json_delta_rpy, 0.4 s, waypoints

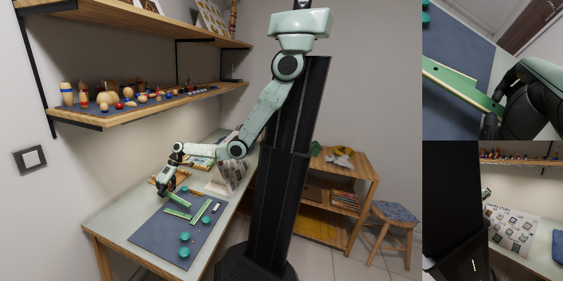R 318 -468 58, 2 -1 -100, 100 0 2, 9, tips 22 35 129, 24 75 131, 8 53 78, -13 50 70. Base. Camera 899 230 741, -76 -54 -38, -59 81 3

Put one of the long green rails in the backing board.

{"arm": {"position": {"x": -55.9, "y": -52.2, "z": 68.0}, "rotation": {"roll": 0.4, "pitch": 0.3, "yaw": -32.1}, "grip": 0.00, "thumb": {"thumb_x": 1.1, "thumb_y": 13.7, "thumb_z": -5.7}, "index": {"index_x": 2.5, "index_y": -14.7, "index_z": -7.5}, "middle": {"middle_x": 0.0, "middle_y": 1.0, "middle_z": -1.6}, "ring": {"ring_x": 0.0, "ring_y": 0.8, "ring_z": -2.0}}, "base": {"forward": -0.1, "left": 0.0, "turn_left": 0.0}}
